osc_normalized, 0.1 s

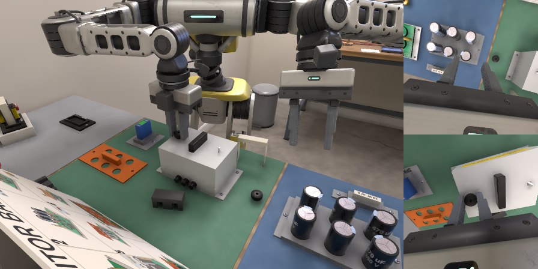R 400 -1 101, 0 0 -100, 34 94 0, 24. L 474 275 162, 41 5 -91, -28 -94 -18, 45. Base. Camera 863 171 408, -82 -20 -54, -22 97 -2

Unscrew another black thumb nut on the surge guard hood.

[0.001, 0.000, 0.002, 0.001, 0.000, 0.327, 1.00, 0.000, 0.000, 0.000, 0.000, 0.000, 0.000, 0.18, 0.000, 0.000, 0.000]
